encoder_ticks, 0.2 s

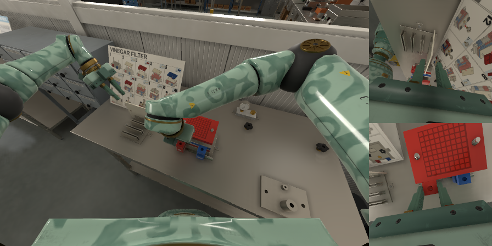R joints 103 3 -104 112 -139 108 98, 384 17 118, 32 -13 -94, -38 -93 0, 31. L joints 91 37 -83 45 -104 118 -143, 581 291 154, -19 -50 -85, 93 -38 1, 26. Torso joints 333. Base. Head 0 52. Camera 143 0 512, 61 0 -79, 0 -100 0
3218,2084,867,3321,465,3273,3161,31,3087,2467,1099,2560,866,3392,421,26,333,0,0,2048,2047,2641

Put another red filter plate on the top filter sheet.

3197,2080,849,3316,446,3260,3172,0,3087,2466,1099,2558,866,3393,420,26,333,0,0,2048,2048,2641
